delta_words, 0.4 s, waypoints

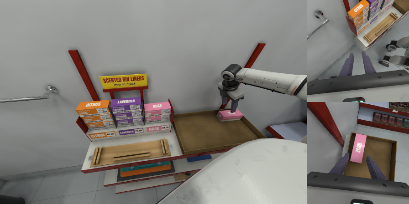R 468 441 460, 43 90 7, 17 0 -99, 64. L -449 208 98, 18 90 38, 90 0 -44, 30. Base. Head -30 41. Camera 563, 0 66 75, 100 0 0

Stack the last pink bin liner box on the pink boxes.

R right 34 down 34 away 5 cw 4 L right 0 B500500500 E501500
